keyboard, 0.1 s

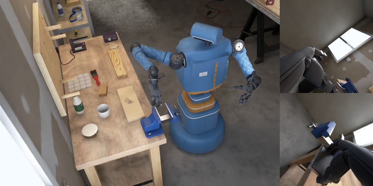R -37 1408 1390, -26 96 -7, 28 0 -96, 71, tips 17 3 124, 28 91 125, 6 91 124, -13 42 57. L 531 1366 1372, -99 -3 -16, -17 1 99, 96, tips 17 13 122, 29 -106 124, 6 -107 125, -18 -107 121. Camera 1501, -7 69 72, 99 10 0

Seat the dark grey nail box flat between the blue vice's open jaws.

R> d4 f1 s8 x14
